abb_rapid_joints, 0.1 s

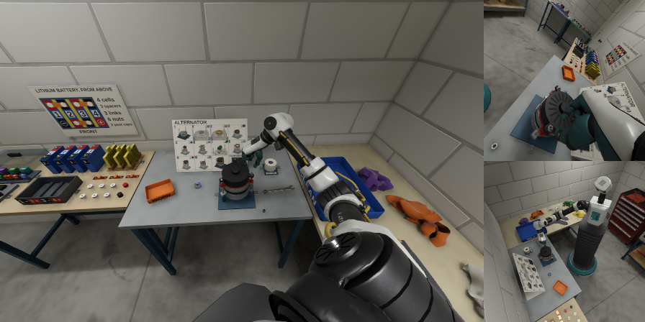R joints 23 51 93 78 -89 -43, 472 -417 223, 0 0 -100, 62 78 0, 8, tips 15 30 124, 15 63 126, 6 44 74, -10 40 66, -21 39 60. Torso joints 443. Base. Head -37 41. Camera 60 -56 733, 60 -45 -66, -60 -80 0
MoveAbsJ [23.3,50.8,93.1,78.5,-88.9,-43.0], vmax, fine, tool0;
g_MoveTo 8.4;
Set_thumb [15.4,30.0,124.2];
Set_index [15.2,63.1,125.5];
Set_middle [6.5,43.6,74.0];
Set_ring [-10.0,39.9,66.4];
Set_little [-21.4,38.7,59.5];
Set_torso [442.5];
Set_base [0.0,0.0,0.0];
Set_head [-37.0,41.4];

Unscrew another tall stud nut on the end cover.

MoveAbsJ [22.5,49.8,95.4,72.7,-85.2,-32.8], vmax, fine, tool0;
g_MoveTo 8.7;
Set_thumb [15.6,30.4,124.2];
Set_index [15.0,62.9,125.5];
Set_middle [6.4,43.7,74.1];
Set_little [-21.1,38.7,59.7];
Set_base [0.1,0.1,0.0];
